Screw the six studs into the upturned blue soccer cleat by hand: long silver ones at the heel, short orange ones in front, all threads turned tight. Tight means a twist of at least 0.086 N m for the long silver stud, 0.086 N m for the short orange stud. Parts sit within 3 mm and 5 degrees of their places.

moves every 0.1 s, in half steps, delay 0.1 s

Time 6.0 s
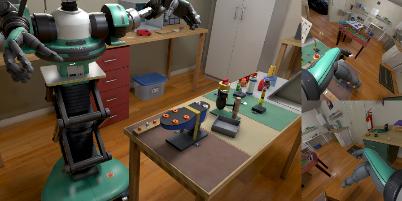C528 R437551390581553474473494404096t515488623i521606624m504606625r487607622l472604602e330568431 L532533479496553416400496502096t515512623i522395624m505394625r488427618l474416609e511536600

Lr502519456l502531454
Lr501503479l501506468
Lr500501493l501499491
L500500500t500498501i500505501m500502500r500500498l501500496
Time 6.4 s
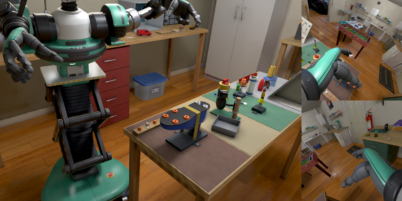C528 R437551390581553474473494404096t515488623i521606624m504606625r487607622l472604602e330568431 L532533479496554416400496502096t515512623i524395624m506394625r490460568l478461564e511536600

L499510498506500499500t500493501i500511501m500508500
L497524495514500496500t500489501i500514501m500512500
L498538490522502494500t500488501i500512500m500512500
L499550487528502494500t500488500i500511500m500512500
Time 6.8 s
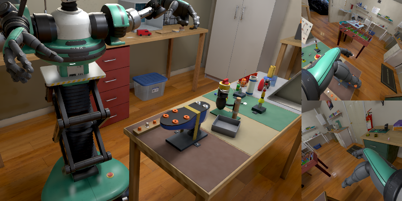C528 R437551390581553474473494404096t515488623i521606624m504606625r487607622l472604602e330568431 L532536478497557418400497502087t515506624i524405626m506401625r490460566l479461560e513536599

L499560487534504493500t500488500i500511500m500512500
L498568490538504491500t500488500i500511500m500512500
L497576493539504493500t500488500i500511500m500512500
L498580496539506493500t500489500i500511500m500512500
